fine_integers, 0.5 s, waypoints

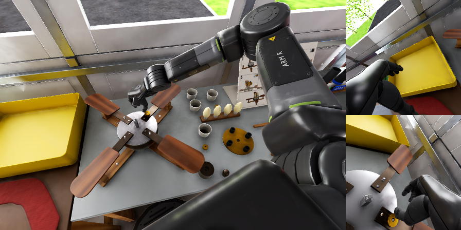R 512 -111 127, 1 0 -100, 84 54 0, 18, tips 18 26 123, 15 74 125, 7 43 74, -10 40 66, -21 39 60. L 447 352 324, 0 0 -100, -100 0 0, 96, tips 15 12 123, 21 -106 124, 4 -106 125, -13 -107 122, -28 -104 102. Base. Head -28 52. Camera 62 -33 640, 54 -29 -79, -47 -88 1
51233,-11071,12664,15039,27524,32,1797,1757,2582,12327,1496,7433,12521,662,4324,7372,-974,4012,6633,-2138,3867,5983,44735,35158,32370,22200,-22191,6,9600,1503,1201,12308,2110,-10566,12423,400,-10620,12530,-1254,-10690,12154,-2814,-10437,10222,0,0,0,-4881,9085

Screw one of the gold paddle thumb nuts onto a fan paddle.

48143,-13053,12664,13586,28281,-29,2558,1266,1770,12442,1501,7365,12585,661,4371,7308,-976,4016,6631,-2119,3863,5991,44691,35120,32431,22208,-22188,-3,9600,1503,1201,12308,2110,-10566,12424,400,-10619,12530,-1254,-10691,12154,-2814,-10437,10222,19,44,-2,-4863,9071
